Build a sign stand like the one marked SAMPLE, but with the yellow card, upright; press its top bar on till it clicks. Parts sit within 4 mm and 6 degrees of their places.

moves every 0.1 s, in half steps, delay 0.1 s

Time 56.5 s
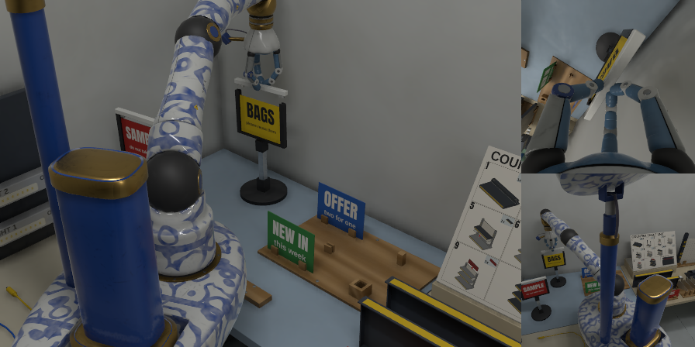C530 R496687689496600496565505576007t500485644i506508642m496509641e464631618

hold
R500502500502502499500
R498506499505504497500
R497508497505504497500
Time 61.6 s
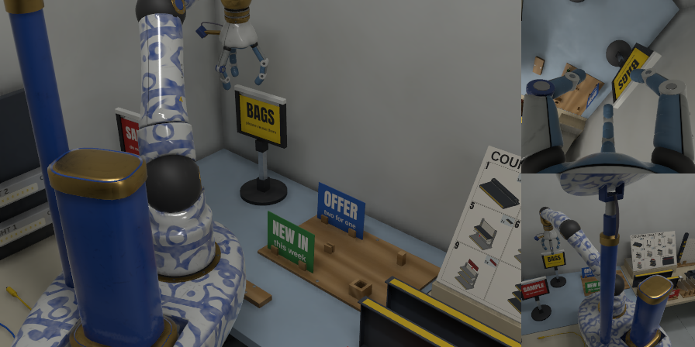C530 R482677675499600502568500573072t500455647i539522647m462522647e448609601

R500500500
hold
hold
hold
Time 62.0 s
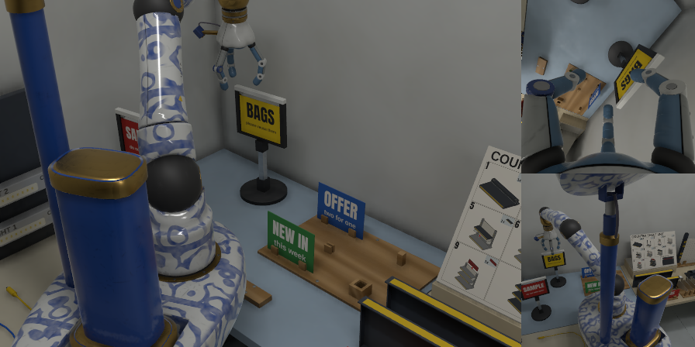C530 R481676674499600501568500573073t500455647i539522647m461523647e447609601

hold
hold
hold
hold
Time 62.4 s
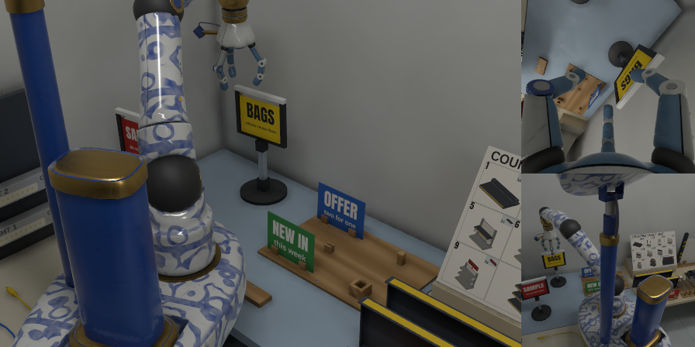C530 R481676674499600501568500573073t500455647i539522647m461523647e448609601

hold
hold
hold
hold
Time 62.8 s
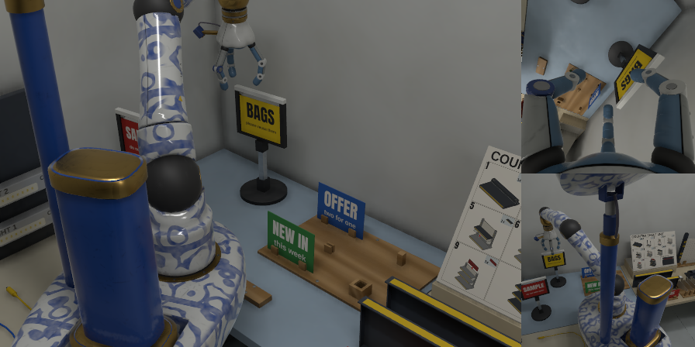C530 R481676674499600501568500573073t500455647i539522647m461523647e448609601

done
